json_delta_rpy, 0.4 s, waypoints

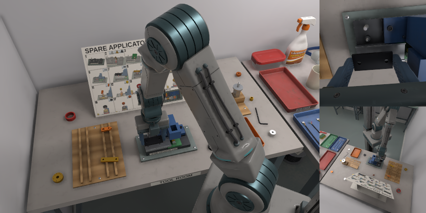R 401 -155 879, 0 0 -100, -77 -64 0, 69. Base. Camera 102 371 1677, 31 -62 -72, -90 -43 -2

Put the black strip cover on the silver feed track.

{"arm": {"position": {"x": -1.9, "y": -1.9, "z": -8.8}, "rotation": {"roll": -0.5, "pitch": -0.5, "yaw": -0.5}, "grip": 0.54}, "base": {"forward": 0.1, "left": 0.0, "turn_left": 0.0}}
